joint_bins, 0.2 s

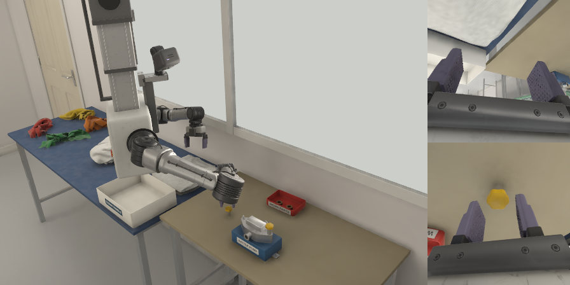R joints 76 45 -108 122 66 -73 17, 385 -182 69, 0 0 -100, -91 42 0, 46. L joints 33 57 -39 136 85 -95 117, 326 221 190, -13 -32 -94, 79 -61 9, 94. Torso joints 424. Base. Camera -3 -1705 1173, 19 87 -45, 97 -25 -6

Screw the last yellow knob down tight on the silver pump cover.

124 127 127 124 124 131 127 125 128 128 128 128 128 128 128 255 128 128 128 128
